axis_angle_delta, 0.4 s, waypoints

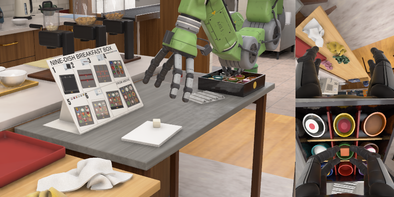R 274 -616 75, 0 0 -100, -95 31 0, 24, tips 18 -20 146, 18 20 146, -18 20 147, -18 -20 147. L 254 632 323, 27 26 -93, -69 72 0, 126, tips 18 74 147, 18 -74 147, -18 -74 147, -18 74 147. Base. Camera -78 1765 642, 30 -91 -28, -95 -32 0

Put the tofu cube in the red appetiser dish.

right position: 0.0 0.0 0.0; gripper: 0.7; thumb: 0.0 0.9 0.0; index: 0.0 -0.8 0.0; middle: 0.0 1.4 0.0; ring: 0.0 -1.4 -0.1
left position: 0.0 0.0 0.0; rotation: -1.00 -0.07 0.03 0.1
base: 0.0 0.0 0.0
